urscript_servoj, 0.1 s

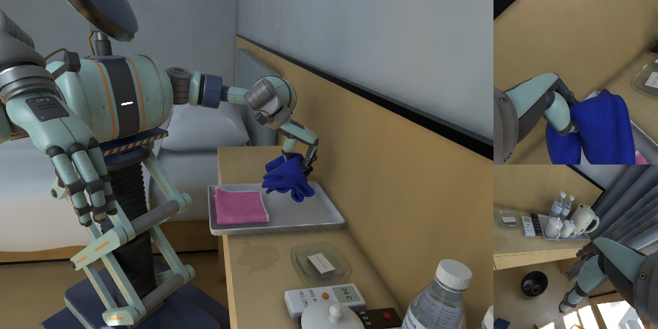R joints 108 70 -75 126 -98 91 -125, 459 -289 268, 0 0 -100, 100 0 0, 96, tips 15 -12 123, 21 106 124, 4 106 125, -13 107 122. L joints 78 45 -68 121 45 -114 93, 535 223 143, 7 4 -100, -82 -57 -8, 13, tips 0 -17 122, 21 -43 123, 3 -48 126, -13 -50 123. Torso joints 260. Camera 856 -445 489, -55 72 -42, 79 61 3
servoj([1.8864, 1.2281, -1.3168, 2.1988, -1.7046, 1.5817, -2.1871]) # right
rq_move(0) # right
set_thumb([0.015, -0.012, 0.123]) # right
set_index([0.021, 0.106, 0.124]) # right
set_middle([0.004, 0.106, 0.125]) # right
set_ring([-0.013, 0.107, 0.122]) # right
servoj([1.3628, 0.7788, -1.1810, 2.1043, 0.7928, -1.9927, 1.6256]) # left
rq_move(219) # left
set_thumb([0.000, -0.017, 0.122]) # left
set_index([0.021, -0.043, 0.123]) # left
set_middle([0.003, -0.048, 0.126]) # left
set_ring([-0.013, -0.050, 0.123]) # left
set_torso([0.260])

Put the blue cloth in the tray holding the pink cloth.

servoj([1.8831, 1.2297, -1.3187, 2.2027, -1.7081, 1.5786, -2.1848]) # right
servoj([1.3669, 0.7948, -1.2076, 2.1002, 0.7920, -1.9801, 1.6506]) # left
rq_move(254) # left
set_thumb([0.018, -0.066, 0.105]) # left
set_index([0.018, -0.023, 0.111]) # left
set_middle([0.006, -0.034, 0.117]) # left
set_ring([-0.011, -0.042, 0.119]) # left
set_torso([0.262])
